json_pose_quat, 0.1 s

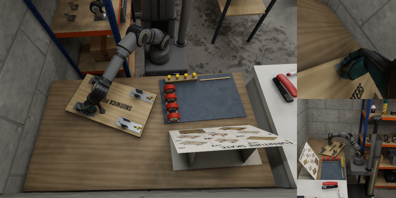R 494 -382 48, 0 0 -100, 11 -99 0, 20, tips 8 22 104, 20 54 105, 6 56 106. Base. Camera 842 -33 890, -44 -4 -90, 1 100 -5
{"arm": {"position": [0.494, -0.382, 0.048], "rotation": [0.000, -0.999, -0.053, 0.000], "gripper": 0.020, "thumb": [0.008, 0.022, 0.104], "index": [0.020, 0.054, 0.105], "middle": [0.006, 0.056, 0.106]}, "base": [0.000, 0.000, 0.000]}

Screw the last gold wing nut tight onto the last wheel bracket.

{"arm": {"position": [0.494, -0.382, 0.049], "rotation": [0.001, -0.998, -0.056, 0.001], "gripper": 0.005, "thumb": [0.028, 0.031, 0.101], "index": [0.020, 0.056, 0.105], "middle": [0.004, 0.049, 0.102]}}
